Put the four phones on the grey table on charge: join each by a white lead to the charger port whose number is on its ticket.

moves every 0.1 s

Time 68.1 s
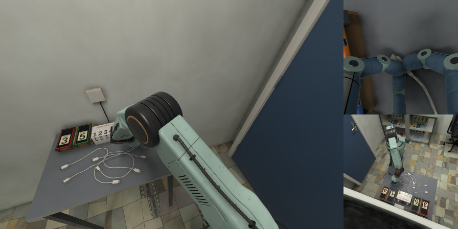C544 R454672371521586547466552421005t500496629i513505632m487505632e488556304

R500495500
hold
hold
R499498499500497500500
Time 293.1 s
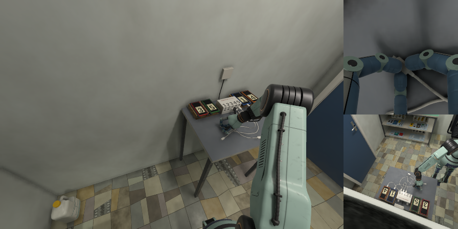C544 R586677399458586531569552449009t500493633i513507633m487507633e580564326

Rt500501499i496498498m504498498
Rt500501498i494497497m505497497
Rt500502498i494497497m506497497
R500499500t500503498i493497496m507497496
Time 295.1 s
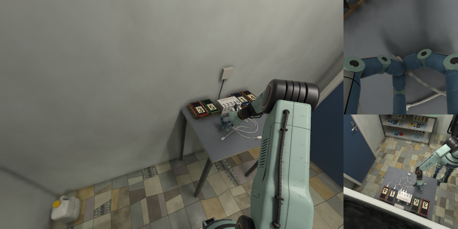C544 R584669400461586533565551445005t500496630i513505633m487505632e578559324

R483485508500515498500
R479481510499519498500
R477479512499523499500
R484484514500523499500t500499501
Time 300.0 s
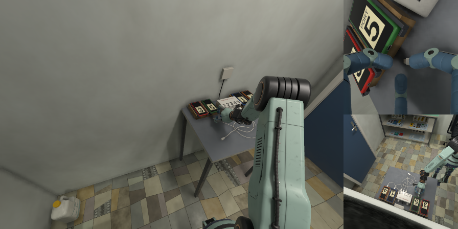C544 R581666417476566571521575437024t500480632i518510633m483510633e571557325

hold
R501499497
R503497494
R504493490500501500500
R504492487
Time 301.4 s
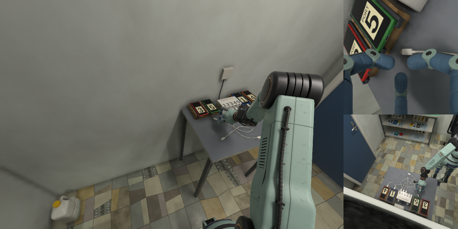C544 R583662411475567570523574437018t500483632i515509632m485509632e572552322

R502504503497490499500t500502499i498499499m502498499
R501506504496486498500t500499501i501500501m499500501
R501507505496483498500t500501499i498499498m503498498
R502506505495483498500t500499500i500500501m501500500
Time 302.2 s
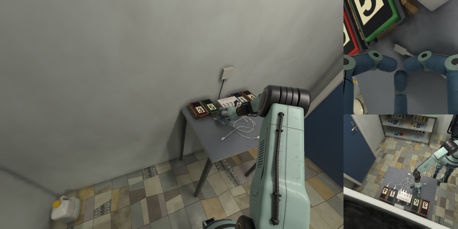C544 R584668414454578543557563447011t500485631i511506631m489506631e579565327

R500509505497483496500
R499511505497484496500m498501501
R497513505498488497500
R495514505499493498500
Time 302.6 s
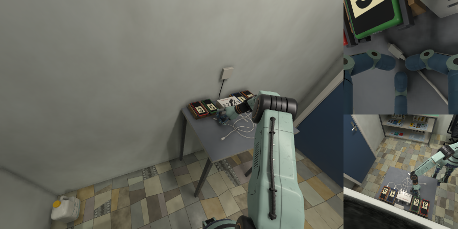C544 R583673416450582530570558458016t500484633i514508633m486508632e580576331

R495512503500496499500
R497508502500499500500
R499505500
hold
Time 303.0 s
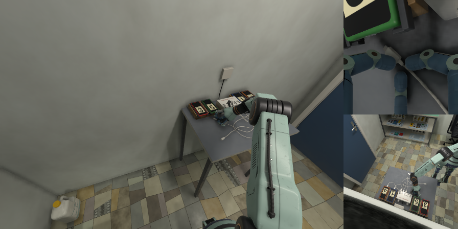C544 R582676416450582529571557459016t500484633i514507633m486508632e580580332

hold
Rt500505500i495498500m504498500
hold
Rt500505500m504498500
Rt500505500i495498500m504497500
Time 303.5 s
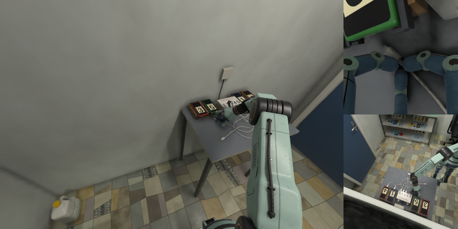C544 R582676416450582529571557459007t500488633i510505633m490506633e580580332

Rt500505500i495498500m504497500
Rt500505500i496497500m504497500
Rt500505500i495497500m505498500
Rt500506499i495497499m505497499
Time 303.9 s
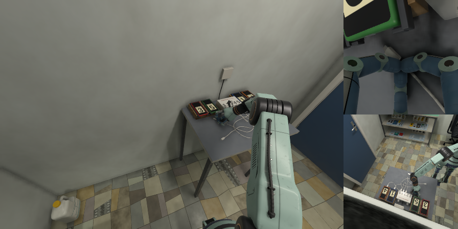C544 R582676416450582529571557459000t500493634i507504634m493504634e580580332

Rt500507499i494496499m506497499
R500499499500502500500t500507498i494496498m506496498
R500498496500504500500t500504497i496497497m503498497
R500499492500508500500t500507495i493495494m507495494
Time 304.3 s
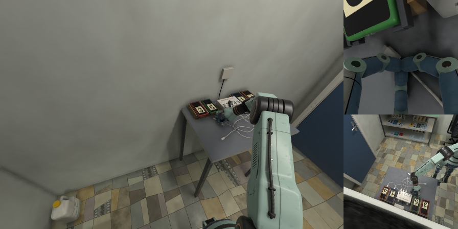C544 R582676415451582530570558457000t500494636i506505636m493504636e580578331

R500499488500512500500t500509493i490493491m510494492
R501499486500514500500t500510493i488492490m512493491
R501500487500514500500
R501500490499511500500
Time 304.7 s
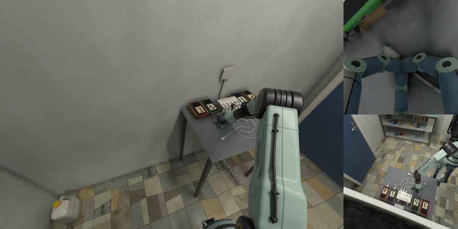C544 R583676411458581540560558444000t500495635i506505636m494504635e578568329

R500500494499506499500
R500501497500503499500
R500501499500501500500
Rt500504495i494495493m506496494
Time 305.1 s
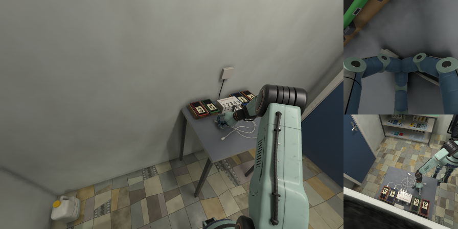C544 R583676409461582542556557441000t500495635i506504636m494504635e577565328

R500499500t500493497i504501496m496502497
R499498500t500488497i511505497m490505498
R499497501t500487499i511506498m489506499
R495495505499500499500
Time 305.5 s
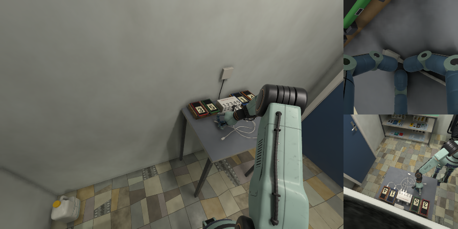C544 R583675409461582542556557441014t500484632i513508632m487508632e577565327

R491495509498500498500
R490499510497500497500
R491502510496500496500
R495502506
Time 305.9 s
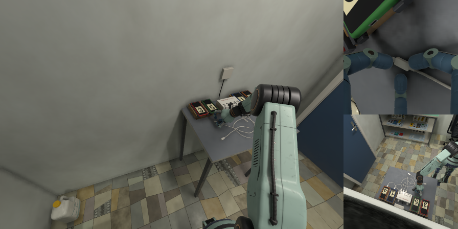C544 R579674413464585538559552438024t500480633i517510632m483510632e573565329

hold
R500500500
hold
R500499500
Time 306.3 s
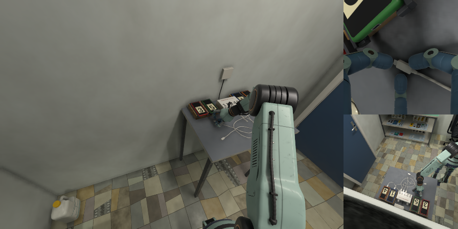C544 R578674413465586537559551438024t500480633i517510632m483510632e573566329

R500495499
R501488497
R502477495
R503468494500499500500
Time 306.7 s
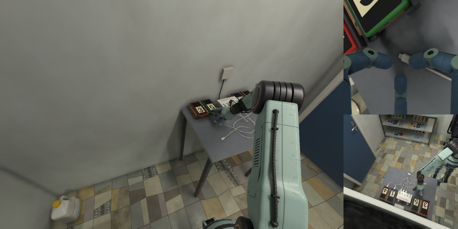C544 R579667412465586537559552438024t500480633i517510632m482510632e573561327

R504462492500497500500
R506462492500494500500
R510477494500487500500
R514498496499481500500
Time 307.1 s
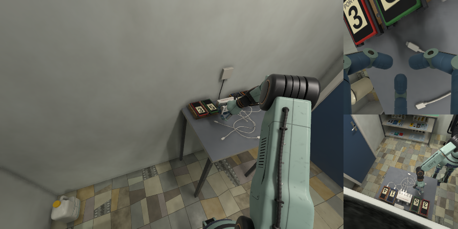C544 R582655409460586532568551447024t500480633i517510632m482510632e574554323

R512518498499483501500
R506529500500489501500
R502526500500495500500
R501517500500498500500
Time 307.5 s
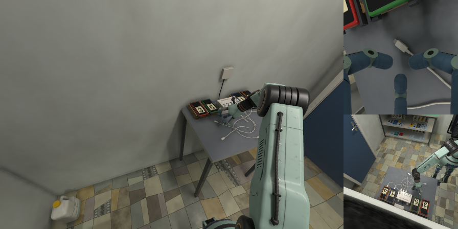C544 R585665408455586525574551457024t500480633i517510632m482510632e578565327

R500508499
hold
hold
R496502503
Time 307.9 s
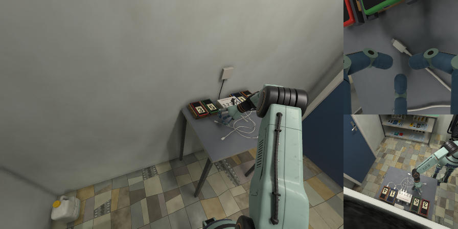C544 R585666408455586525574552457024t500480633i517510632m482510632e579566328

R491506506
R485513508
R482517509
R486517507
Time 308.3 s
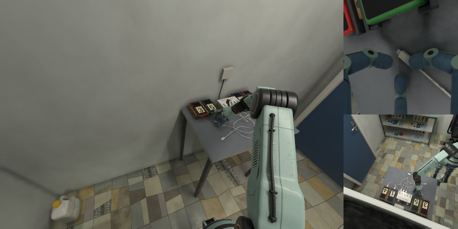C544 R578672411455586525574552457024t500480633i517510632m482510632e576570330

R493513504
R498507501
R499502500
hold
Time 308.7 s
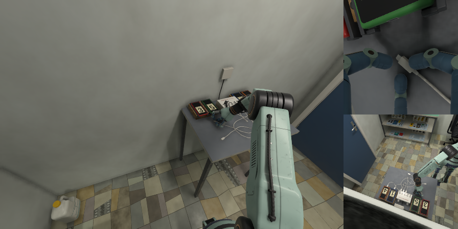C544 R577675412455586525574552457024t500480633i517510632m482510632e575572331

R500500500
hold
R501502500
R501503500
R501504500
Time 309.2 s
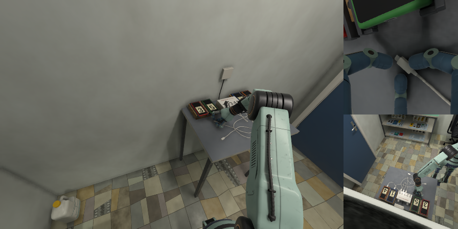C544 R577676412455586525574552457024t500480633i517510632m482510632e576573331

R501504500
hold
R500502500
Ri500500501
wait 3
Rt500505500i496498501m504498501
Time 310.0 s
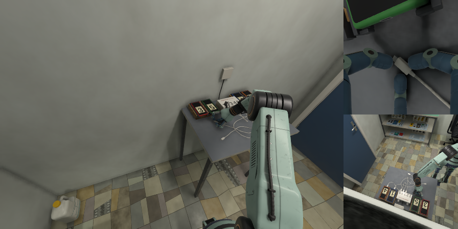C544 R578676412455586526574552457023t500480633i517509632m482509632e576574332

hold
Rt500505500i496498500m504498500
Rt500504500i495498500m505498500
Rt500504500i495498500m505498500
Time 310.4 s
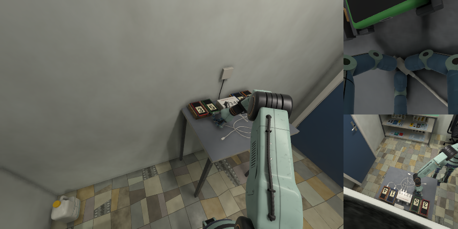C544 R578677412455586526574552457013t500486633i513507633m487507633e576574332

Rt500504500i498499500m502499500
Rt500504500i500501499m500501499
Rt500505500
Rt500505500
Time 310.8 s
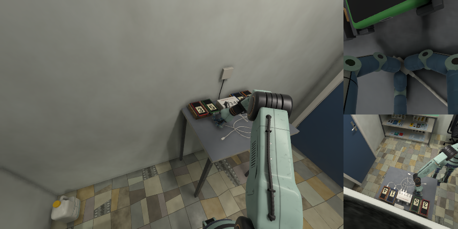C544 R578677412455586525574552457009t500492633i513507632m487507633e576574332

Rt500505500
Rt500500499i497499499m503499499
Rt500501498i495497497m506497497
hold
R500499500t500502498i494498497
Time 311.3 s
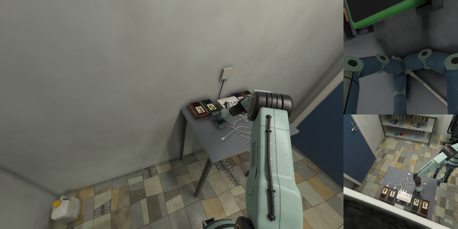C544 R578677412455586525574552457007t500494631i513505632m487506632e576574332

R500497500i493498496m506498496
R500495500m507498496
R500494500t500502499i492498495m508498495
R500493500
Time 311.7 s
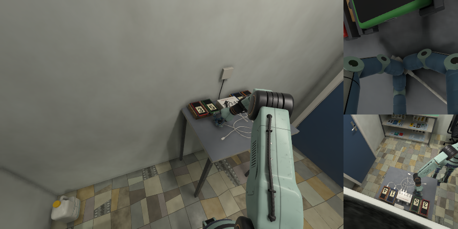C544 R577675412455586525574552457005t500496630i513505632m487505632e576573331

R500492500m508498495
R500491500i491498495
R500491500
R500494500
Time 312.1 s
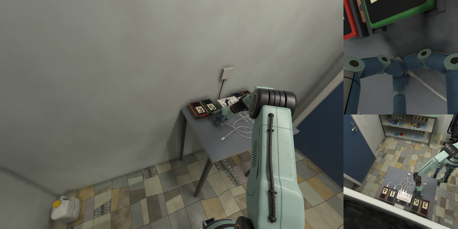C544 R578671412455586526574552457005t500496629i513505632m487505632e575570330

hold
Rm509498495
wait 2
R498499498500502500500
R496497495500505500500
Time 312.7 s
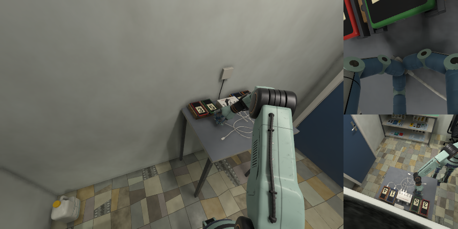C544 R577671412455586526574552456005t500497629i513504632m487505632e575569330

R491494490499509499500
R487491486499514499500t500499500
R483487481499518499500
R480486478498521500500
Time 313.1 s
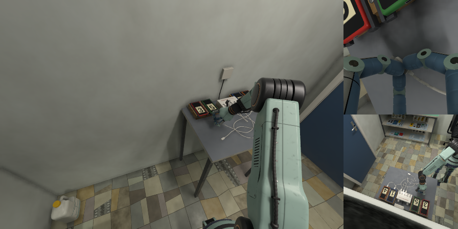C544 R572667406462586534564551442005t500496629i513504632m487505632e570556325

R479485476498524500500t500501500m508498495
R484486478498524499500
R502492487498522499500
R522499499498518500500
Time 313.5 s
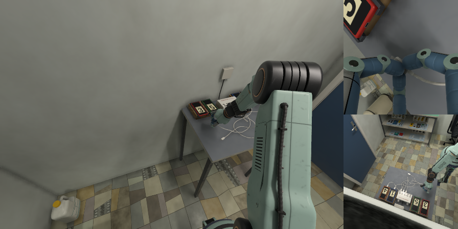C544 R568662398476587543540549423005t500496629i513504632m487505632e562543318

R532505512499514500500
R532507520500510500500
R524507525500506500500
R516506528500504500500
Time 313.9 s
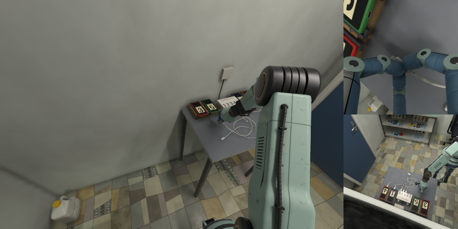C544 R580664406482587545527548417005t500496629i513504632m487505632e567548321

R509505523
R504503515
R501501508
hold
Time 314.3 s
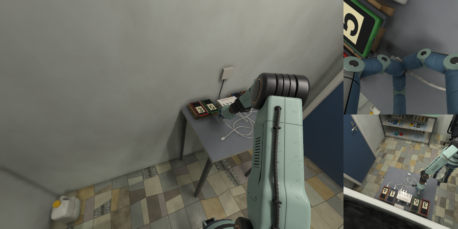C544 R583666413483588545525548416005t500496629i513504632m487505632e568554324

hold
hold
R499500504500501501500
R497501509500502502500
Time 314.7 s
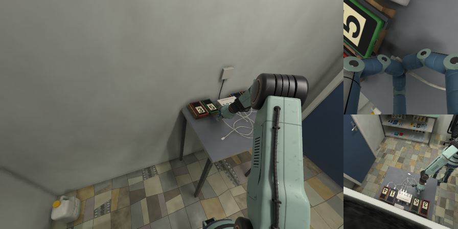C544 R583666414483587546524549416005t500496629i513504632m487505632e568554325

R496501513499502502500
R495501515499502502500
R496501513500502501500
R497500510
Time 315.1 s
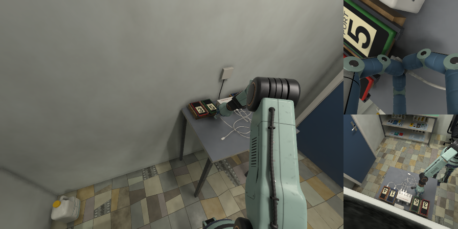C544 R581666420482587545521548415005t500496629i513504632m487505632e567558327

R498500505
hold
hold
R499500501
R499501502500501500500
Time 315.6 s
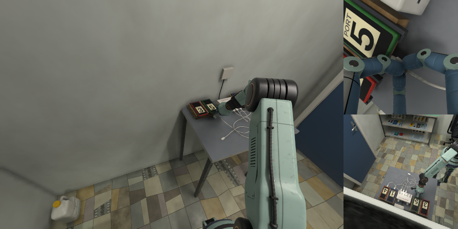C544 R580666421482587545520548415005t500496629i513504632m487505632e567559328

R499501502
hold
R499500502
R499500502
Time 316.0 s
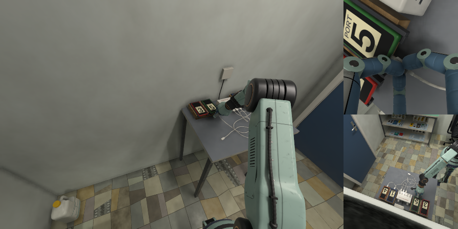C544 R580666422483587545520548415004t500497629i513504632m487505632e567560328

R499500502
R499500502
hold
hold
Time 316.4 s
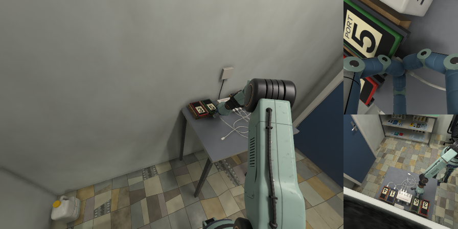C544 R580666422483587545520548415004t500497629i513504632m487505632e567560328

R498500501501506500500
R498500501501509500500
R499500502500502500500i492498495
R501500502500492500500
